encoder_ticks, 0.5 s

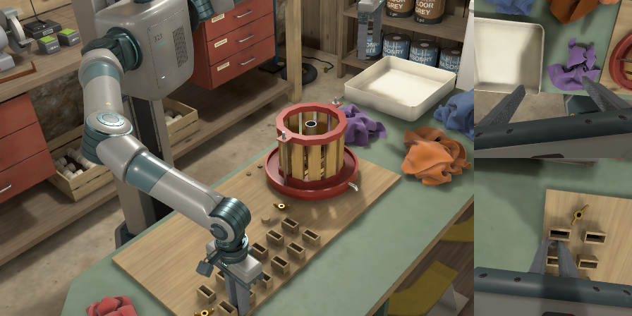R joints 93 50 -115 53 -75 73 107, 696 -583 24, 0 0 -100, -96 28 0, 20. L joints 108 45 -97 83 102 -97 38, 666 339 257, 0 0 -100, 0 -100 0, 128. Torso joints 655. Base. Camera 1143 -1193 967, -46 68 -58, 86 51 -9
3107,2622,744,2652,1197,2883,3260,20,3282,2562,941,2997,3210,942,2483,128,655,0,0,2048

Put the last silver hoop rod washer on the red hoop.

3121,2626,745,2659,1195,2896,3263,0,3282,2563,941,2998,3210,942,2483,128,655,0,0,2048
